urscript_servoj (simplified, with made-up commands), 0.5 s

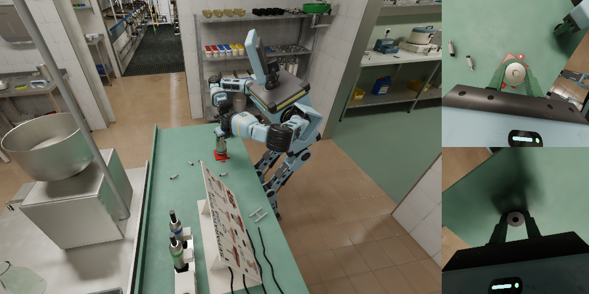R joints 115 41 -96 132 86 -86 112, 357 -140 20, -1 0 -100, 36 93 0, 35. L joints 141 42 -109 120 -74 52 -2, 449 77 131, 12 -46 -88, -96 -27 1, 40. Torso joints 409. Base. Camera 728 1057 875, -21 -75 -62, -96 29 -2
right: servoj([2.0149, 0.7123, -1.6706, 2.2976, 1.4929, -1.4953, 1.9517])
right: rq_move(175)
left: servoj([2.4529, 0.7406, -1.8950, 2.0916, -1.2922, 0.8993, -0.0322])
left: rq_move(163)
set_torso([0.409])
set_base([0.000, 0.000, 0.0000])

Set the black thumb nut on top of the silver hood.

right: servoj([2.0909, 0.6288, -1.6117, 2.2380, 1.6083, -1.5370, 1.4118])
right: rq_move(254)
left: servoj([2.5275, 0.7592, -1.8714, 2.0724, -1.1913, 0.9649, -0.0770])
left: rq_move(117)
set_base([0.000, 0.000, 0.0002])
